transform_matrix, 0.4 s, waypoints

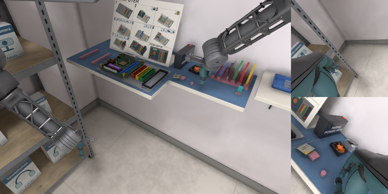R 309 -418 906, 0 0 -100, 98 -18 0, 7, tips 18 31 107, 18 60 108, 7 45 64, -10 42 57. L 75 111 632, -1 0 -100, -88 -48 1, 96, tips 15 12 123, 21 -106 124, 4 -106 125, -13 -107 122. Camera -371 -267 1364, 76 11 -64, 15 -99 0
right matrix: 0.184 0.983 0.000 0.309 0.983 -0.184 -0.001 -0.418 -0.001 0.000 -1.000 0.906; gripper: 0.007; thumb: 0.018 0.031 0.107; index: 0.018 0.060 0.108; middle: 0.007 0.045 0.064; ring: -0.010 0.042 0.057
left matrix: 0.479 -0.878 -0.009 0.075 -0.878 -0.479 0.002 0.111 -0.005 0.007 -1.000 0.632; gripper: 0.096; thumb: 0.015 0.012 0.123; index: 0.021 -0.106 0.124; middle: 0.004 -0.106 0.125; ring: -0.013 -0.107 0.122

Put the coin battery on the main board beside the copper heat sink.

right matrix: -0.136 0.991 0.000 0.361 0.991 0.136 -0.003 -0.280 -0.003 -0.001 -1.000 0.956; gripper: 0.000; thumb: 0.018 0.034 0.105; index: 0.019 0.054 0.106; ring: -0.010 0.042 0.058
left matrix: 0.479 -0.878 -0.008 0.075 -0.878 -0.479 0.002 0.111 -0.005 0.007 -1.000 0.632
